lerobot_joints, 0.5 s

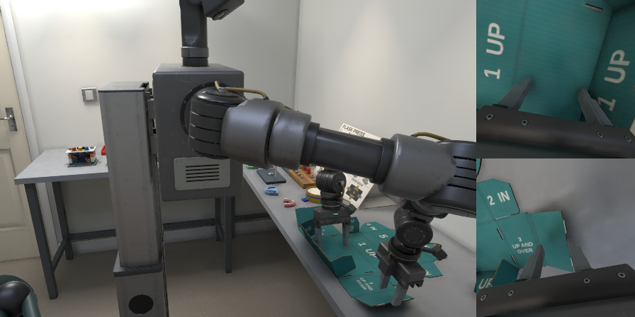R joints 83 34 -116 96 -54 -5 -32, 505 -235 46, 0 14 -99, 4 -99 -14, 42. L joints 69 14 -99 86 -61 -16 70, 486 33 17, 1 -24 -97, -100 -4 0, 84. Torso joints 812. Base. Camera 0 -820 624, 18 93 -32, 98 -19 0
{"right_j1.pos": 83.3, "right_j2.pos": 34.0, "right_j3.pos": -115.8, "right_j4.pos": 96.3, "right_j5.pos": -54.0, "right_j6.pos": -4.8, "right_j7.pos": -31.5, "right_grip.pos": 38, "left_j1.pos": 68.9, "left_j2.pos": 13.6, "left_j3.pos": -98.7, "left_j4.pos": 86.5, "left_j5.pos": -60.8, "left_j6.pos": -15.5, "left_j7.pos": 69.7, "left_grip.pos": 76, "t1.pos": 812.2, "forward.pos": 0.0, "left.pos": 0.0, "turn_left.pos": 0.0}

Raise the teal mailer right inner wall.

{"right_j1.pos": 83.9, "right_j2.pos": 28.4, "right_j3.pos": -111.4, "right_j4.pos": 97.8, "right_j5.pos": -55.3, "right_j6.pos": -3.8, "right_j7.pos": -24.6, "right_grip.pos": 36, "left_j1.pos": 68.2, "left_j2.pos": 13.0, "left_j3.pos": -99.3, "left_j4.pos": 84.5, "left_j5.pos": -59.7, "left_j6.pos": -15.1, "left_j7.pos": 67.8, "left_grip.pos": 76, "t1.pos": 810.9, "forward.pos": 0.0, "left.pos": 0.0, "turn_left.pos": 0.0}
